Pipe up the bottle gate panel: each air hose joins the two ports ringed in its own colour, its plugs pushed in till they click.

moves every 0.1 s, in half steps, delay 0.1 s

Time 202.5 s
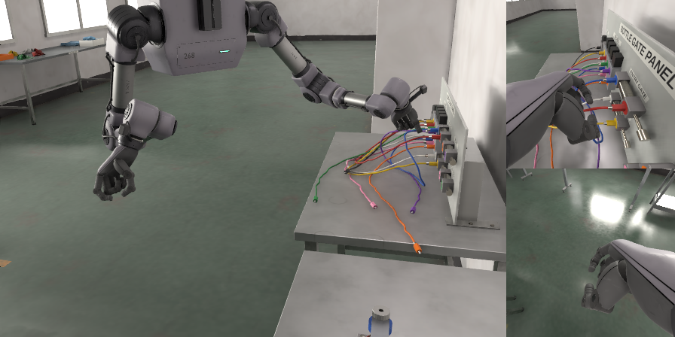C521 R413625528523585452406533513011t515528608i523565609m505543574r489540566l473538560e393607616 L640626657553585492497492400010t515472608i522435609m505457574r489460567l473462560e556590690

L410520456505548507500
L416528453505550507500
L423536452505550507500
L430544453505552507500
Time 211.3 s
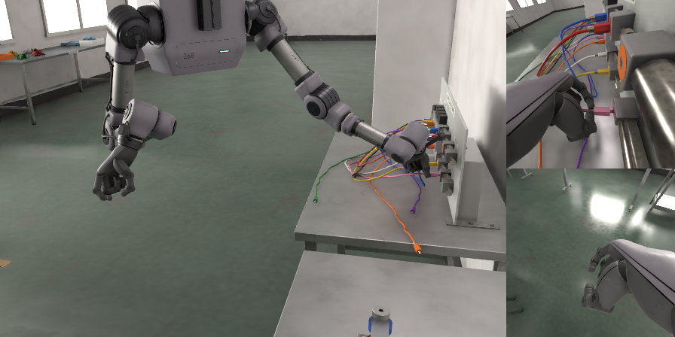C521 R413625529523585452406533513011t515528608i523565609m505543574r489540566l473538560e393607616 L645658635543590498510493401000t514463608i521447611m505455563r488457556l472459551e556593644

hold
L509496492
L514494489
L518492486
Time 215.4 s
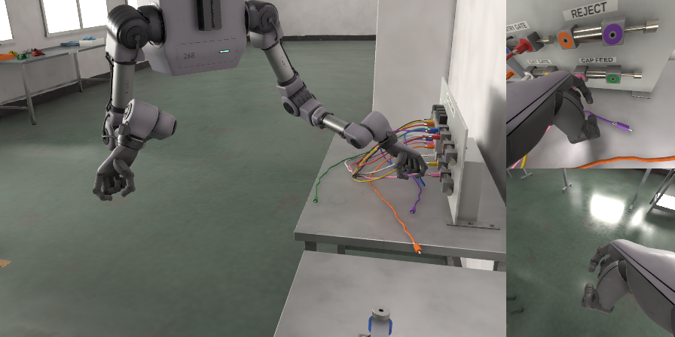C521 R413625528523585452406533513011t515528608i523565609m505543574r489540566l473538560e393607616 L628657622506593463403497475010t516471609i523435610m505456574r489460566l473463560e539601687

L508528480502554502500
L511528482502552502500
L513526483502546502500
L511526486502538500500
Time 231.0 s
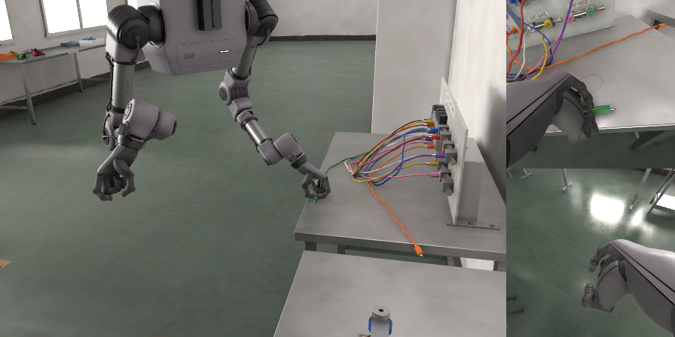C521 R413625528523584452406533513011t515528608i523565609m505543574r489540566l473538560e393607616 L552680640497593464400495496000t515465607i521447609m505457572r489460564l473463558e480595707

L498498500m500500497r500500497l500500498
L500484502m500500497r500500497l500500498
L503464504500498502500t502491497i499510495m500500497r500500497l500500498
L509440504497490507500t501495499i499507497m500500497r500499497l500500498
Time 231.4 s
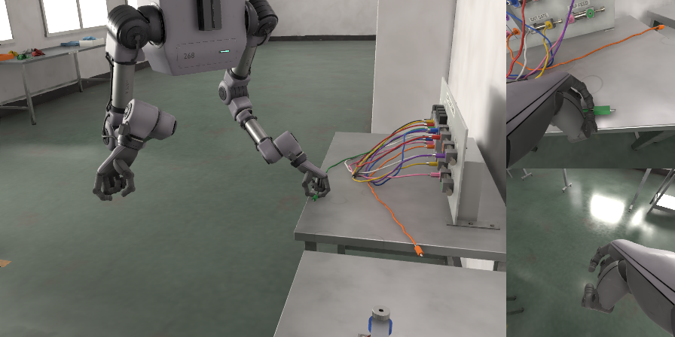C521 R413625528523584452406533513011t515528608i523565609m505543574r489540566l473538560e393607616 L552678640497593464400495495000t515464607i521447609m505457568r489460560l473463555e479595707

L517420503492480512500i499506497m500500497r500499497l500499498
L531408500489472516500i500507496m500500497l500499498
L542400494486466521500t502494498m500499498r500499499l500499498
L550400486485462525500t502492497i500508495m500499498
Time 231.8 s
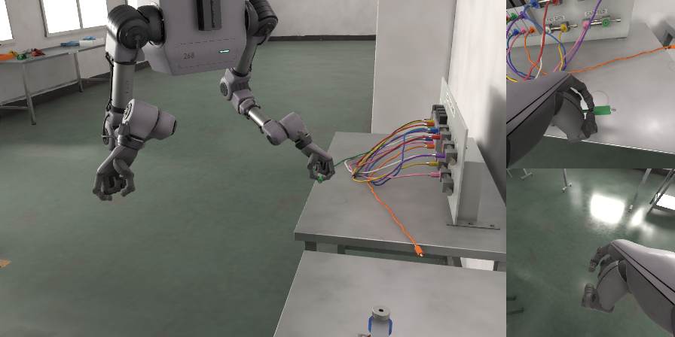C521 R413625528523584452406533513011t515528608i523565609m505543574r489540566l473538560e393607615 L557660640494590458403485480000t515465608i521448610m505456564r488459557l473462553e480591713

L557406481485460525500t502491496i499509494m500499499r500498499l500499499
L565416477485460525500t502490496i499510494
L568426475485458525500t502489495i499511493l500499499
L574436471487458525500t502488494i499512492l500499499
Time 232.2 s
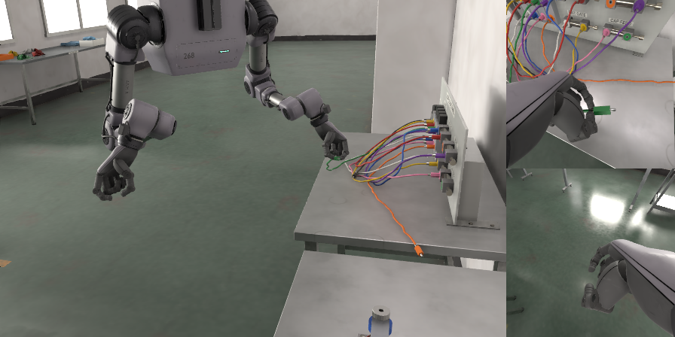C521 R413625528523585452406533513011t515528608i523565609m505543574r489540566l473538560e393607615 L569640635492583444418463456000t515464608i521448610m505455563r488457556l472461551e503590720

L575446469487460525500
L581456466485460525500t503488495
L583468468485460525500t503492497i500508495l500500501
L585484465485460527500t502495498i499505497m500500502r500501502l500501502
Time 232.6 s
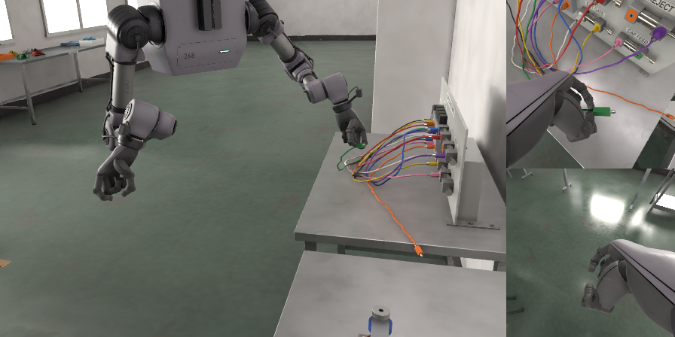C521 R413625529523584452406533513011t515528608i523565609m505543574r489540566l473538560e393607615 L586629628496575434443444440000t514464608i521448610m505455563r488457556l472460551e542576723

L587496465485460525500m500501504r500501503l500501503
L587514463485460525500
L585530463485460525500t502495498m500501503r500501503l500501502
L581548464483460526500
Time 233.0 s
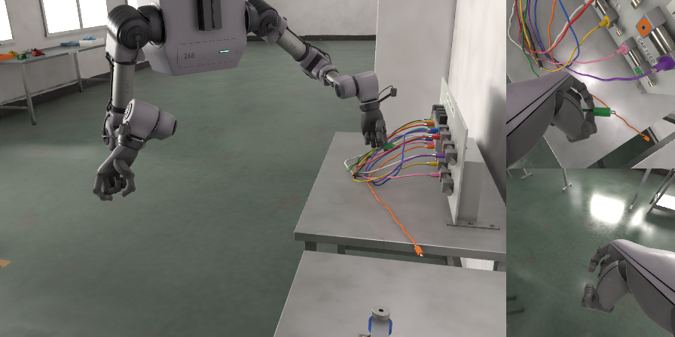C521 R413625528523584452406533513011t515528608i523565609m505543574r489540566l473538560e393607616 L605630620504566425475428435000t514465608i521448610m505456567r488458559l473461553e558573714

L577564467484460523500
L568580471486462523500t503493497i500507496
L558592474486462523500
L547592481489468518500t503492497i500508495m500499499r500500499
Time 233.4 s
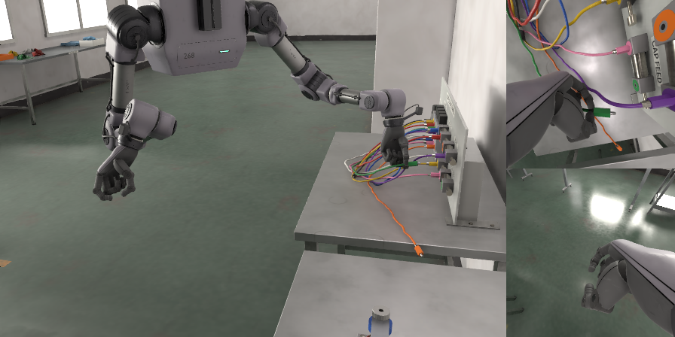C521 R413625528523584452406533513011t515528608i523565609m505543574r489540566l473538560e393607616 L622644613515558420508419442000t514465608i521448610m505457568r488459561l473462554e556589694

L532580488492476512500
L519562492495486507500t503491496i499509494m500499498r500499498l500499499
L510540498
L504518501502498500500t503489495i499511493m500500498r500499498l500499498
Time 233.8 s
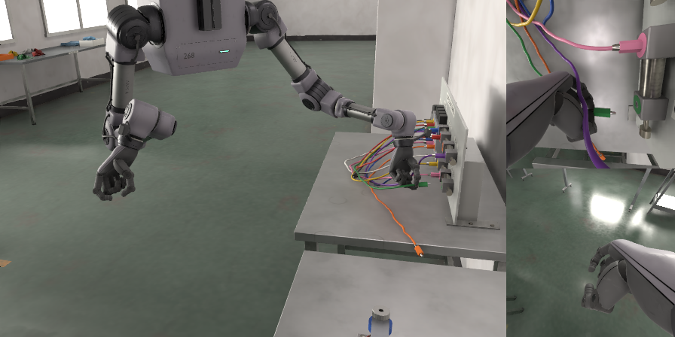C521 R413625528523584452406533513011t515528608i523565609m505543574r489540566l473538560e393607616 L629659610521555419523417449000t514464608i521448610m505456566r488458559l473461554e555595679

Lt502493497i499507496m500500498r500499498l500499498
Lt502495498i499505497m500500499r500500499
Lm500500501r500501501l500500501
L502500500m500500502l500501502
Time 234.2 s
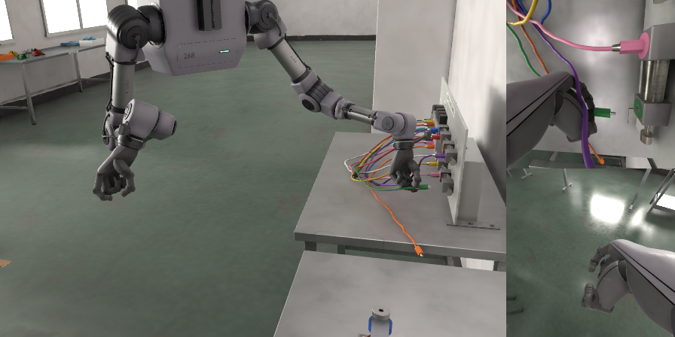C521 R413625528523584452406533513011t515528608i523565609m505543574r489540566l473538560e393607616 L629660611522556420523417449000t514465608i521448610m505456564r488458557l472460552e555595677

L509500502t503494497i500506496r500501502
L515498503t503493497i500507496
L527498505t503492497
L535498503i500508495
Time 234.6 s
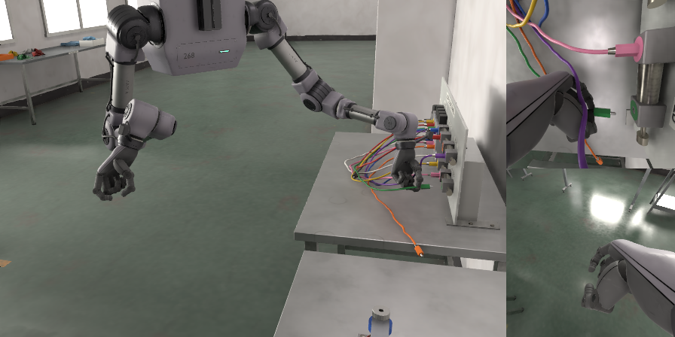C521 R413625528523585452406533513011t515528608i523565609m505543574r489540566l473538560e393607616 L631660611522556420523417448000t514465608i521448610m505456566r488459559l473461554e556595676

L535498499t503491496i499509494r500499499
L528498497
L517498495t503490495i499510493m500500499l500500499
L509496496
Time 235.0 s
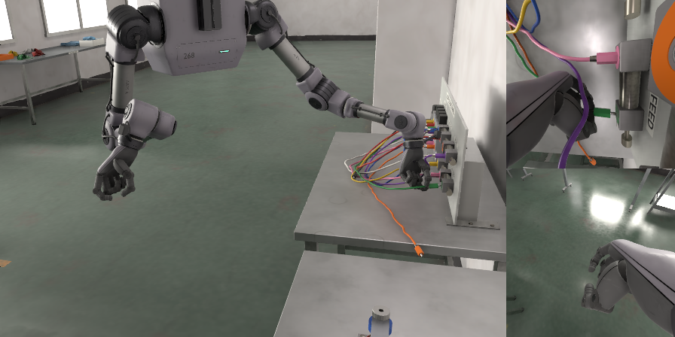C521 R413625528523584452406533513011t515528608i523565609m505543574r489540566l473538560e393607616 L638660611522556420523417449000t514464608i521448610m505456566r488458558l473461554e560593671

L507490497t503489495i499511493m500500498r500500499l500499498
L507482497t503488494i499512492r500500498
hold
hold
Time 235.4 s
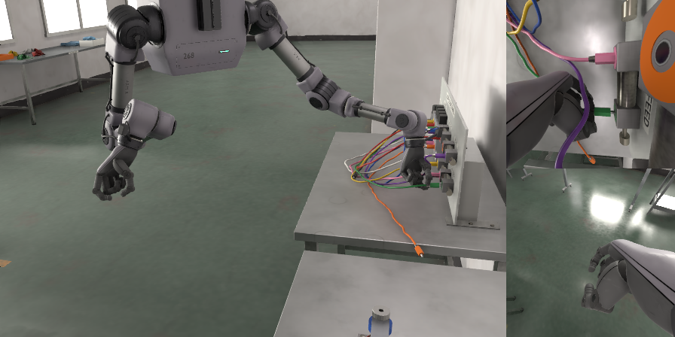C521 R413625529523585452406533513011t515528608i523565609m505543574r489540566l473538560e393607616 L638658611522556420523418448000t514464608i521448610m505456564r488458557l472460552e560592671

L507492495
Lt503488494m500499499r500499499l500500499
hold
L513490493
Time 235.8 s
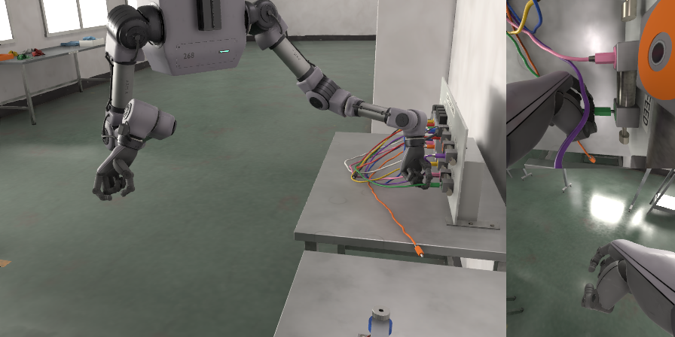C521 R413625529523585452406533513011t515528608i523565609m505543574r489540566l473538560e393607616 L638658611522556420524417449000t514464608i521448610m505455564r488457556l472460551e560592671

L517488491
L520486490
L524482487
L528480486
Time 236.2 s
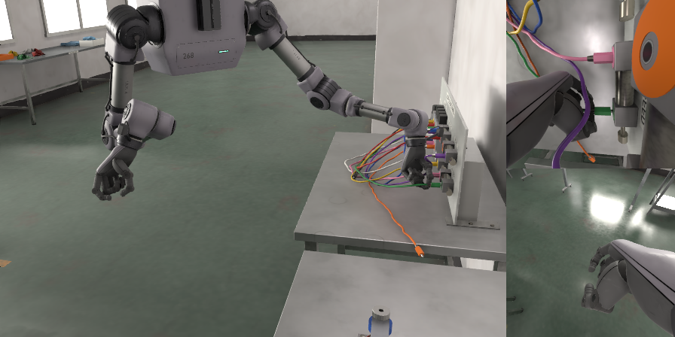C521 R412625529523585452406533513011t515528608i523565609m505543574r489540566l473538560e393607616 L639658611522556420524418449000t514463608i521448610m505455563r488457556l472460551e561592670

L532480486
L530480486
L534478485
L534478485
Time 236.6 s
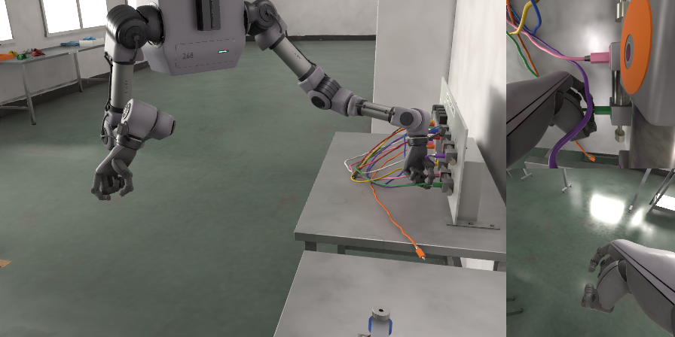C521 R412625529523585452406532513011t515528608i523565609m505543574r489540566l473538560e393607616 L640657610521557420525418448000t514462608i521446610m505455563r488457556l472460551e562591668

L532478486
L522486490
L509494494
L500500498
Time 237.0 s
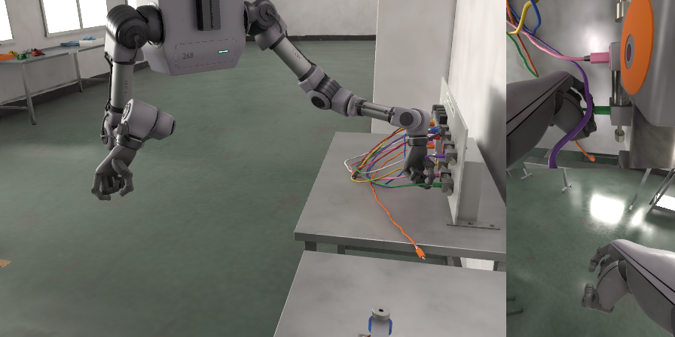C521 R412625529523585452406533513011t515528608i523565609m505543574r489540566l473538560e393607616 L640658610522556420524418449000t514462608i521446610m505455563r488457556l472460551e562591668

L492506502
L492506500
hold
hold
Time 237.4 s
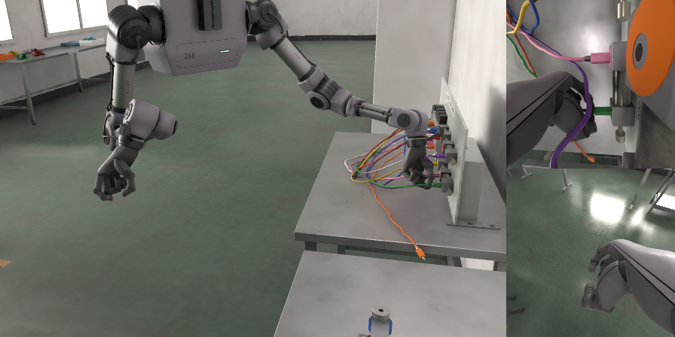C521 R413625528523584452406533513011t515528608i523565609m505543574r489540566l473538560e393607616 L639658610523556420523417449000t514464609i521448610m505455563r488457556l472460551e561592670

hold
L496504499t503492496i500507495m500501502r500501502l500501502
L496502501t502501499i501496498m500502507r500503506l501502505
L496500503t501507501i501488499m500500508r500501507l500501506
L492492514t501508501i501487500m500500506r500500507l500500506
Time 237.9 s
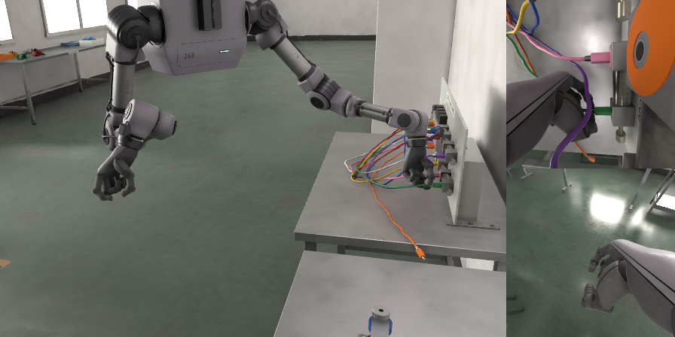C521 R413625528523584452406533513011t515528608i523565609m505543574r489540566l473538560e393607616 L639658610522556420523417449000t515465608i522446609m505456568r489459559l473462554e561592670

L488480525500502500500t501508500m500500505r500500507l500501504
L483462530506508497500t501506499i500497501r500501505
L476444523511518492500r500501502
L464428501518528486500i500501500
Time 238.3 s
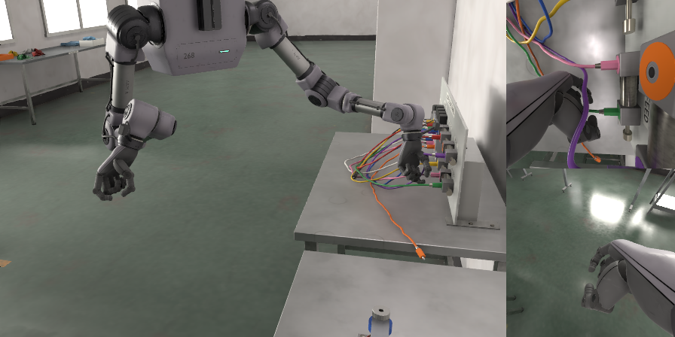C521 R413625528523585452406533513011t515528608i523565609m505543574r489540566l473538560e393607616 L636652615520558421519418446013t516473608i523435610m505456574r489460567l473463559e560591678

L455418478521536482500t500501500r500500499
L454420452524542479500t500500499
L459432435526544479500t500499500
L462454418524542479500t500498500
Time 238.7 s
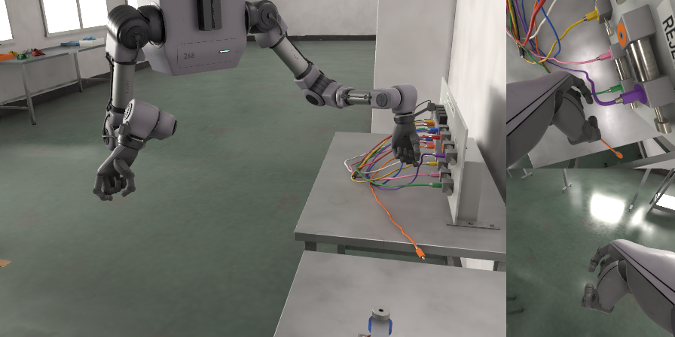C521 R413625529523585452406533513011t515528608i523565609m505543574r489540566l473538560e393607616 L626637610508568427492428431013t516474608i522435610m505456574r489460566l473463559e558591683

L468470406524542477500t499498501
L480494406522536479500
L491512412519530484500t500499500
L500520439512520489500
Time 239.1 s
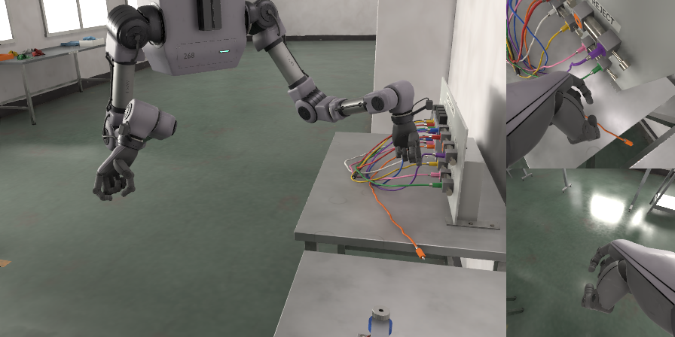C521 R413625528523584452406533513011t515528608i523565609m505543574r489540566l473538560e394607616 L621633591500579439462444427011t515472609i522436610m505456574r489460566l473463559e550600657

L506518466507512493500
L504512487
hold
L500500500500500500500
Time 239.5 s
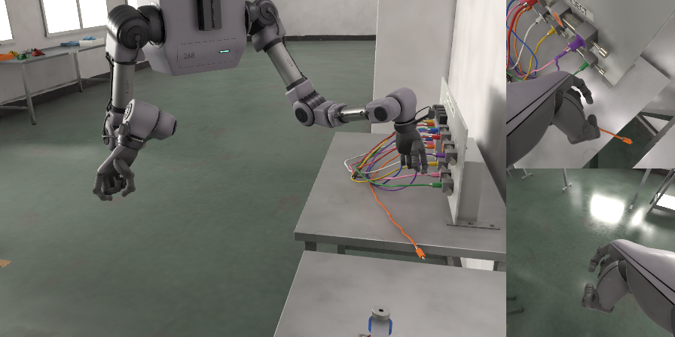C521 R413625528523584452406533513011t515528608i523565609m505543574r489540566l473538560e393607616 L621636585499582443454449428011t516472608i522436610m505456574r489460566l473463559e547599645

hold
hold
B505494500
B515482499
B525470499
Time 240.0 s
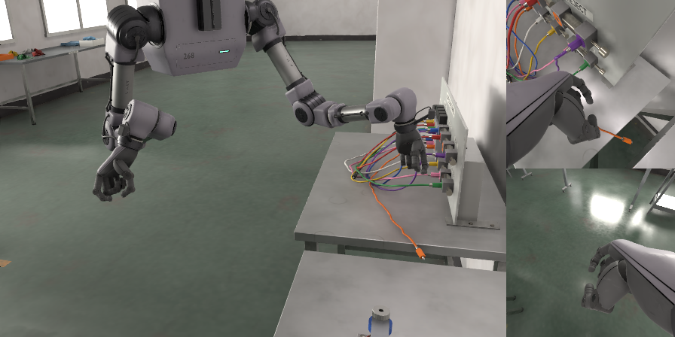C521 R413625527523585452406533513011t515528608i523565609m505543574r489540566l473538560e393607615 L621636584499582443453449428011t516472608i522436610m505456574r489460566l473463559e546599644

B532461499
B535457499
B534458498
B529464498
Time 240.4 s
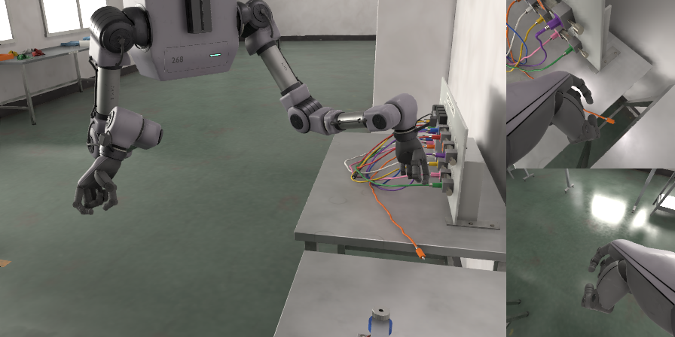C521 R406625506523584452406533513011t515528608i523565609m505543574r489540566l473538560e388607596 L615636561499582443453449428011t516472608i522436610m505456574r489460566l473463559e541599625

B521474499
B512486500
hold
hold
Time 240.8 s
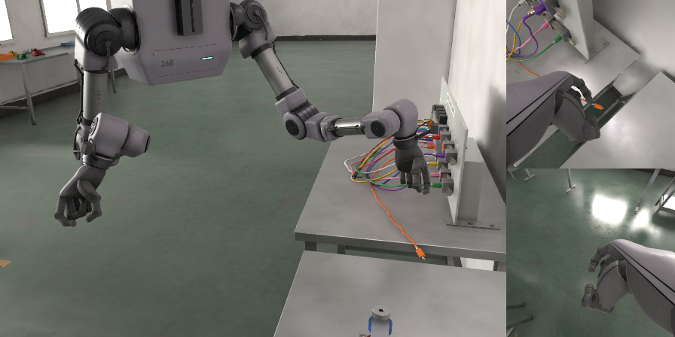C521 R402625493523584452406533513011t515528608i523565609m505543574r489540566l473538560e383607581 L611636548498582443453449428011t516472608i522436610m505456574r489460566l473463559e537599609

hold
hold
hold
hold
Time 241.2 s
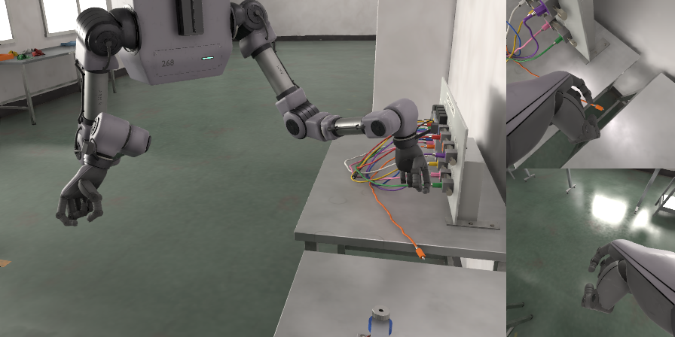C521 R403625494523584452406533513011t515528608i523565609m505543574r489540566l473538560e384607582 L611636549498582443453449428011t516472608i522436610m505456574r489460566l473463559e537599610

L500512502504506497500
L501528504509514492500
L497546507514524487500
L493558507519532482500
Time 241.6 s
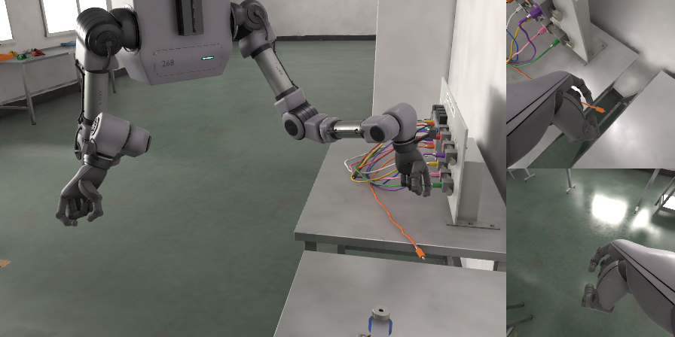C521 R403625494523584452406533513011t515528608i523565609m505543574r489540566l473538560e384607582 L611640550498584447446454430011t516472608i522436610m505456574r489460566l473463559e536600610

L494562509524538479500
L496562509526542477500
L499560506526542477500
L501562504524542477500
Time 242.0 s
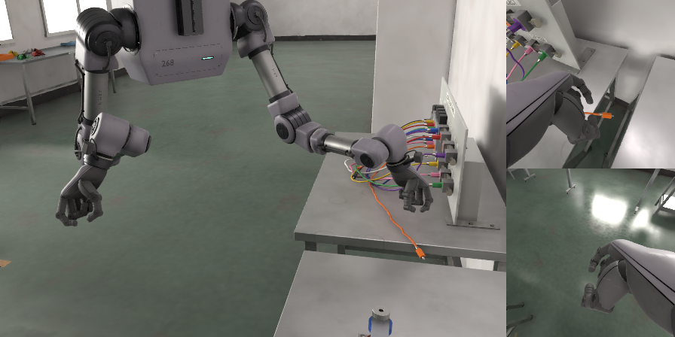C521 R403625494523585452406533513011t515528608i523565609m505543574r489540566l473538560e384607582 L610654553498593463422476443011t516472608i522436610m505456574r489460566l473463559e530603609

L506560501522538477500
L512556500519532480500
L514540497514524487500
L512524498507514493500
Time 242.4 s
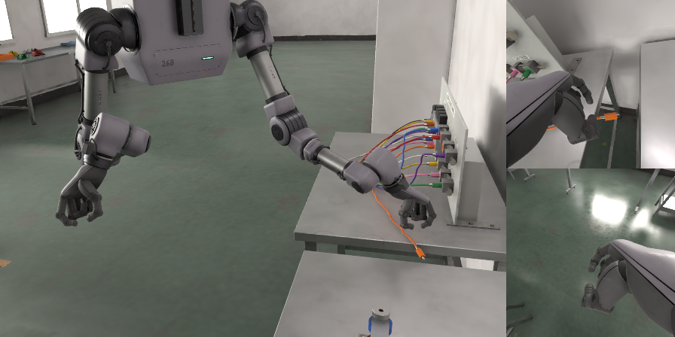C521 R403625494523585452406533513011t515528608i523565609m505543574r489540566l473538560e384607582 L612666553503598479407495463011t516472608i522436610m505456574r489460566l473463559e526604608

L508512498503506495500
hold
hold
hold
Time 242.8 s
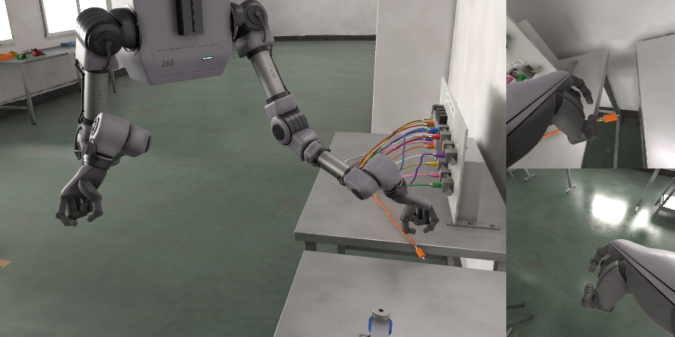C521 R403625494523584452406533513011t515528608i523565609m505543574r489540566l473538560e384607581 L614668553505598481405499468011t516472608i522436610m505456574r489460566l473463559e527603606

L496512501500496500500
L492526500500494500500
L489544496500490500500
L491554494500488500500
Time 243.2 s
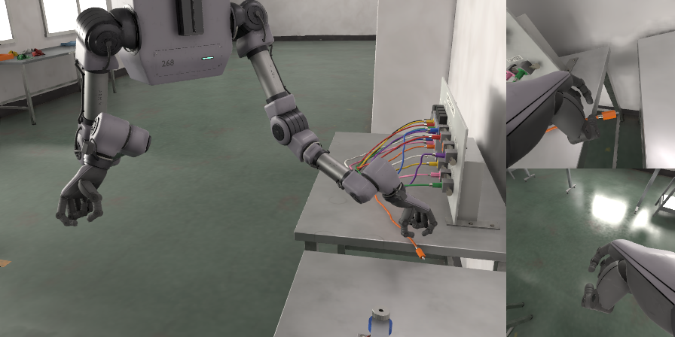C521 R403625494523584452406533513011t515528608i523565609m505543574r489540566l473538560e384607581 L613672553506598481406499465011t516472608i522436610m505456574r489460566l473463559e527603605

L495548493500492500500
L499536496
L500518500
hold
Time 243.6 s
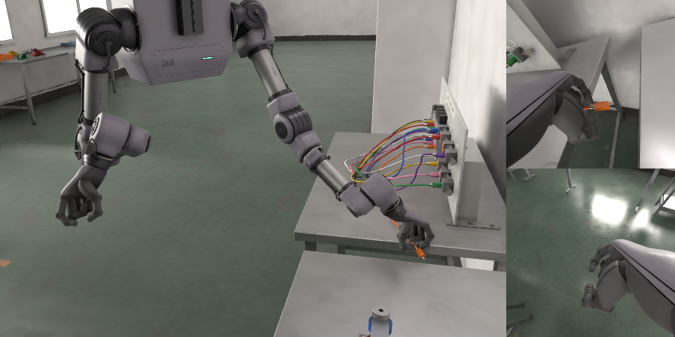C521 R403625494523584452406533513011t515528608i523565609m505543574r489540566l473538560e384607582 L612681552507598482408499460010t516472608i522436609m505456574r489460566l473463559e529600598

L498504502
hold
hold
Lt500499500i500501500
Lt500496500i500505500
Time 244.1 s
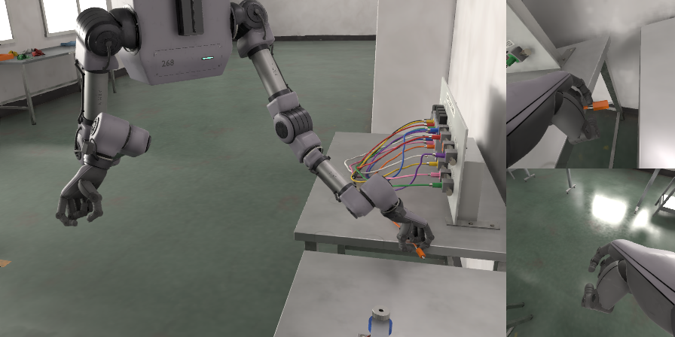C521 R403625494523584452406533513011t515528608i523565609m505543574r489540566l473538560e384607581 L612682552507598482408499460010t516472608i522436609m505456574r489460566l473463559e529600598

hold
Lt500496500i500505500
Lt500497500i500505500
Li500505500
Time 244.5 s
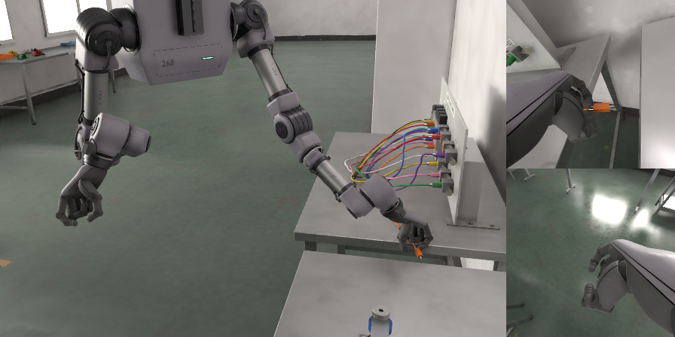C521 R403625494523584452406533513011t515528608i523565609m505543574r489540566l473538560e384607581 L612682552507598482408499460004t516468608i522441609m505456574r489460566l473463559e529600598

Lt500497500i500505500
Lt500501500i500501500
Lt501497498i500503498m500500499r500500499
Lt501493496i500507495m500500497r500500497l500500498
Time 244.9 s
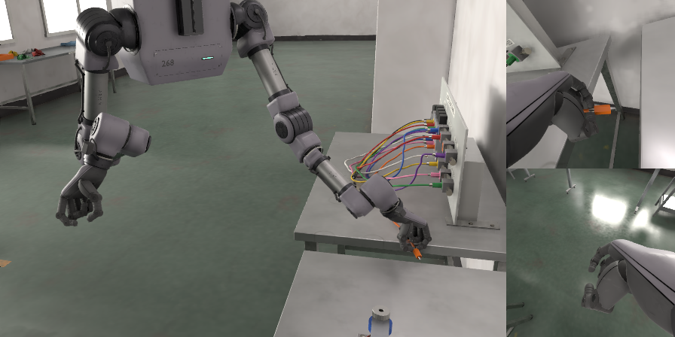C521 R403625494523584452406533513011t515528608i523565609m505543574r489540566l473538560e384607581 L612682552507598482408499460000t516466609i521446610m505456574r489460566l473463559e529600598

Lt501490495i499509494
Lt501490496i499510495m500500497r500500497l500500497
L500498500m500500497r500500497
L500488500t502490496i499510494m500500497l500500498
